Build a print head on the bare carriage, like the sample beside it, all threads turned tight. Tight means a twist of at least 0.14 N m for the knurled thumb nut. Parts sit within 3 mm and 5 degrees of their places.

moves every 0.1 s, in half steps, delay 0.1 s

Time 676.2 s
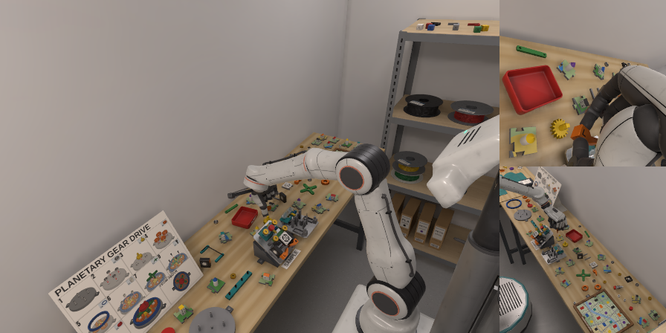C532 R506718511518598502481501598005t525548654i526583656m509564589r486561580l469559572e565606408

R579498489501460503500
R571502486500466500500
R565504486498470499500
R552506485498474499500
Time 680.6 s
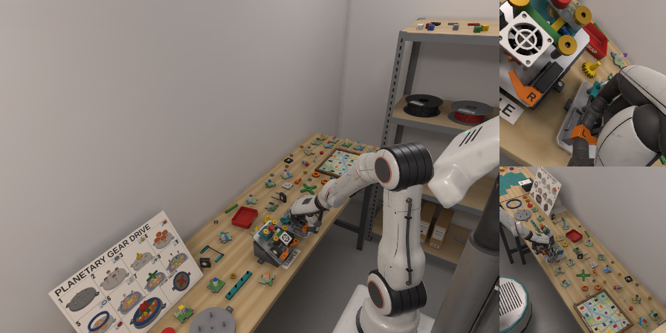C532 R541740500513598513421502562005t524547654i526583656m509564589r486561580l469559572e579603404

hold
R500500500
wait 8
Rt500503499i500498499
R500500500t500499500i500500501
Ri500501500
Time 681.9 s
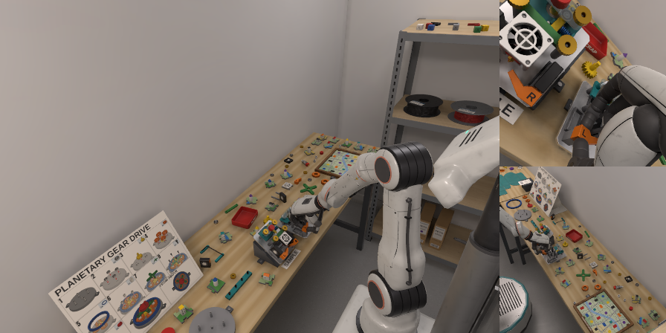C532 R541740500513598513421502562007t524546655i525583656m509564589r486561580l469559572e579603404

Rt500498500i500502500r501500500l499500500
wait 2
Ri500501500r499500500l501500500
hold
R501494498
R501488498
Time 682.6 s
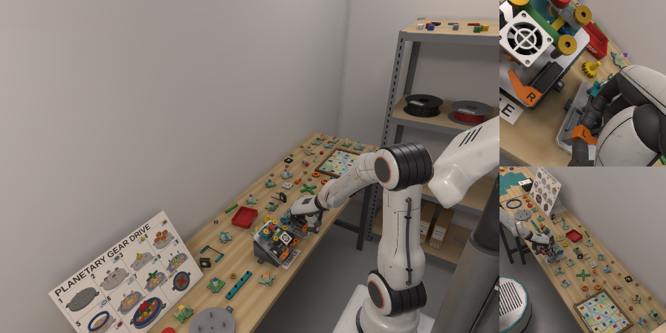C532 R541740500513598513421502562009t524544655i526585656m509564589r486561580l468559572e579603404

R501480498t500501500i499501500m500499505r500499502l501498503
R501470498i499502500m500499508r500495505l501499505
R501456498m500499508r500497508l501498508
R500442500m500500509r500499505l501498507
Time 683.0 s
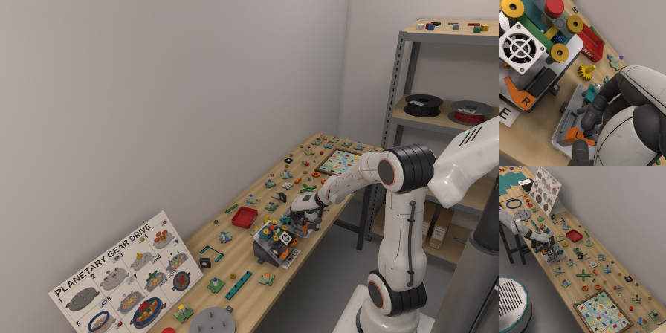C532 R541733500513598514421502562008t524545655i525587656m509563596r486557585l469557577e580602399

R502444501m500500503r500500503l500500504
R503452499m500500503r500500503l500500502
R501470498m499500503l501500503
Rr500500503l501500502
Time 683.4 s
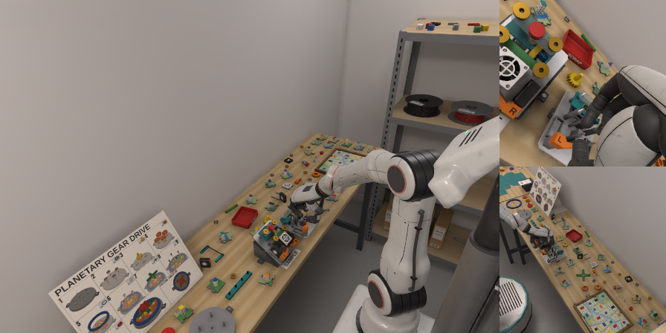C532 R542723500513598514421502562008t524545655i525588656m509562601r486557590l469556582e582601392

Rm500500503r500500503l501500502
R500500500m500500503r500500503l500499501
hold
B500497500
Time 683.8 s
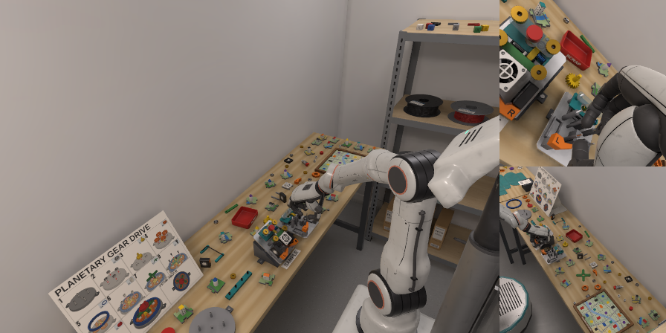C532 R541723500513598513421502562008t524545655i525588656m509562605r486557593l469555584e582601392

B500488500
B500475500
B500463500
B500454500
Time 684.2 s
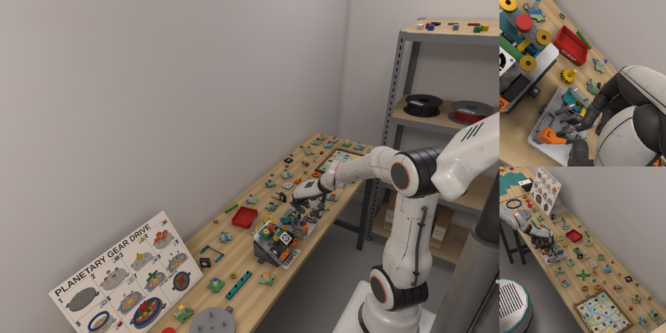C532 R547723508513598514421502562008t524545655i525588656m509562605r486557593l469555584e588601399

B500447501
B500441501
B500438500
B500436500
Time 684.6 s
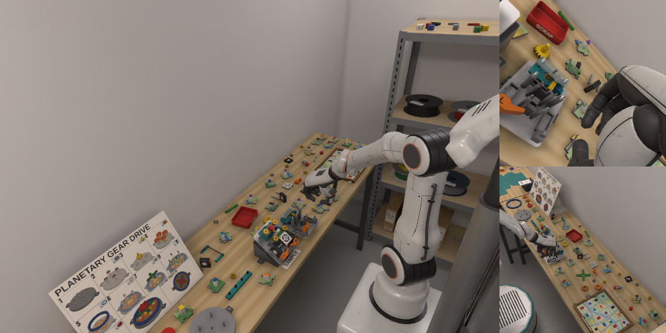C532 R563723528513598514421502562008t524545655i525588656m509562605r486557593l469555584e604601420

B500438501
B500443501
B500448500
B500457500
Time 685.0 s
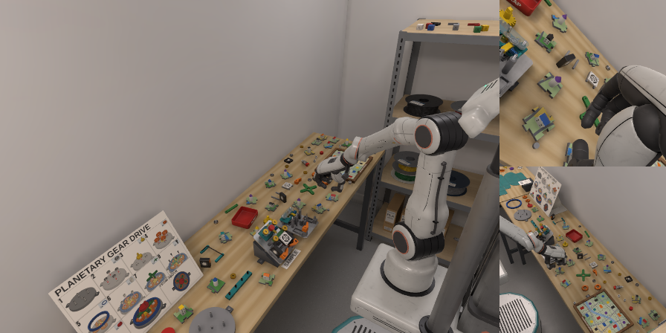C532 R578723549513598513421502561008t524545655i525588656m509562605r486557593l469555584e619601440

B500467500
B500478500
B500490500
hold
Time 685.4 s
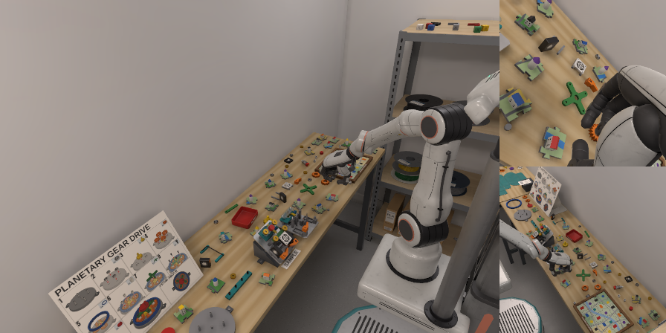C532 R585723557513598513421502561008t524545655i525588656m509562605r486557593l469555584e626601448

hold
hold
hold
hold
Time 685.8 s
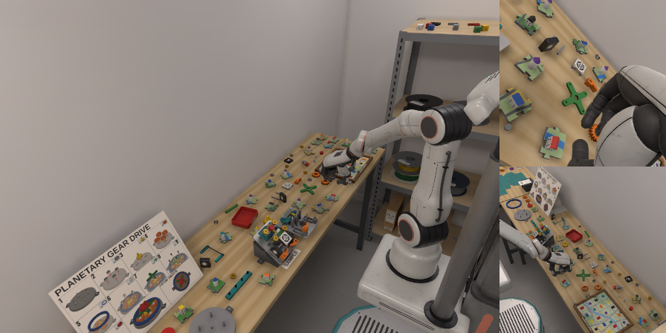C532 R584723557513598513421502561008t524545655i525588656m509562605r486557593l469555584e625601448

hold
R483506522t500498500i500502500
R463514548t500496500i499503500
R447522572497500501500t500497500
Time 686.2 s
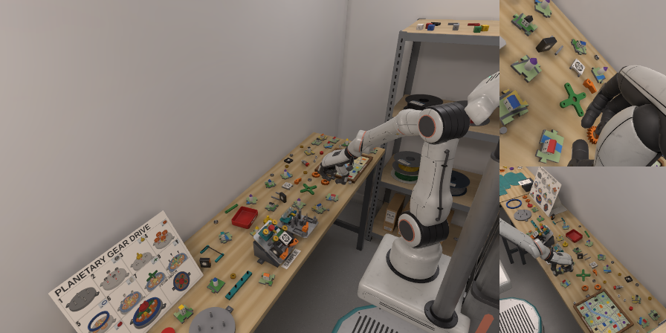C532 R581724562513598513421502561011t524544654i525590656m509562606r486557593l469555584e624602455

R436526591496500505500
R432528601495500509500i500501500
R432530603494500511500
R435528600493500512500
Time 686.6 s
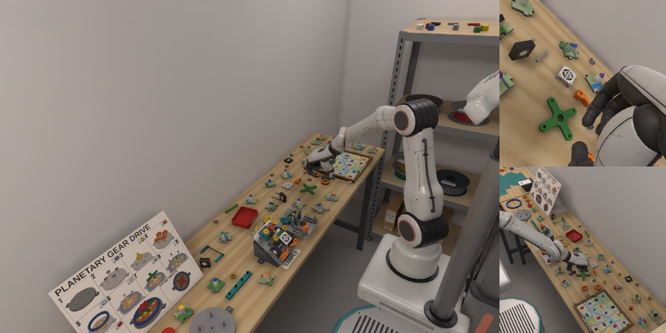C532 R566731583509599507421503561014t524542654i525591657m509562606r486557593l469555584e615609479

R440526591493502512500
R448520577493502512500
R459516557495500513500
R478508530
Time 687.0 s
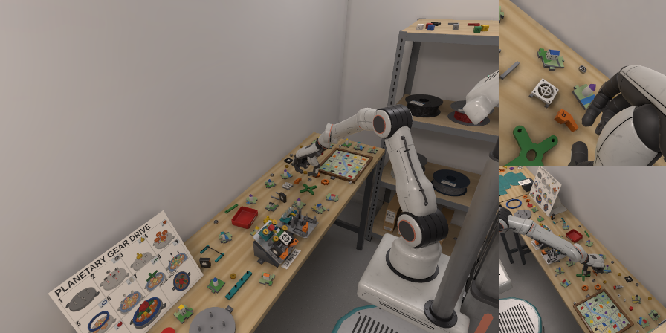C532 R554737599502600499421502561014t524542655i525592657m509562606r486557593l469555584e610621497

hold
hold
hold
R500496500500500500500
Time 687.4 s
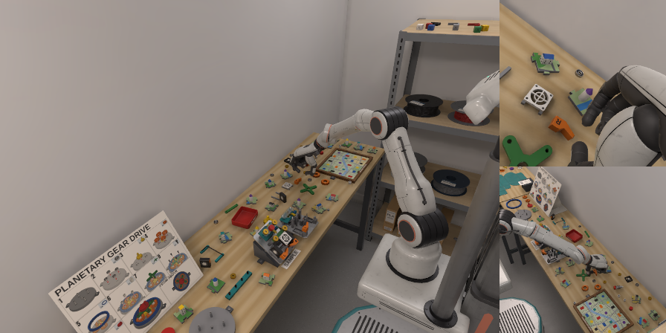C532 R553737600500600500421500561014t524542655i525592657m509562606r486557593l469555584e610622498

hold
R492504493
R477516483
R464528482
